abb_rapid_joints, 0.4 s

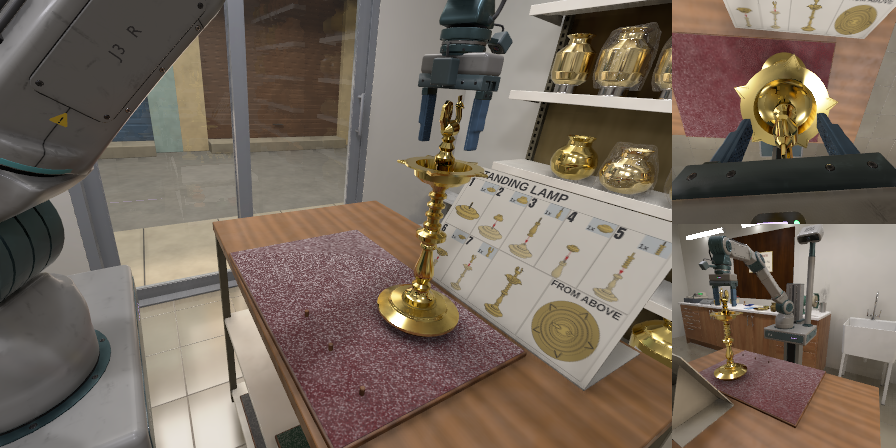R joints 26 38 46 67 -26 86 -170, 641 -9 368, 0 0 -100, 10 -99 0, 78. Torso joints 548. Camera 197 -387 447, 49 77 -40, 85 -52 6
MoveAbsJ [26.2,37.5,46.2,66.8,-26.4,85.9,-170.4], vmax, fine, tool0;
g_MoveTo 78.3;
Set_torso [548.0];

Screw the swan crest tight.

MoveAbsJ [26.2,37.5,46.2,66.9,-26.4,85.9,-170.3], vmax, fine, tool0;
g_MoveTo 17.4;
